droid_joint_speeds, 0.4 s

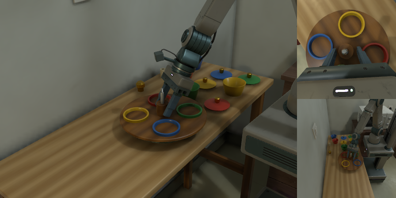R joints -39 18 -3 133 79 14 77, 391 309 72, 21 43 -88, 90 -44 0, 58. Torso joints 439. Camera -190 932 574, 63 -61 -48, -71 -70 -5

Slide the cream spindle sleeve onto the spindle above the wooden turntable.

[-0.01, -0.29, -0.39, 0.04, -0.73, 0.18, 0.70, 0.50, 0.000]
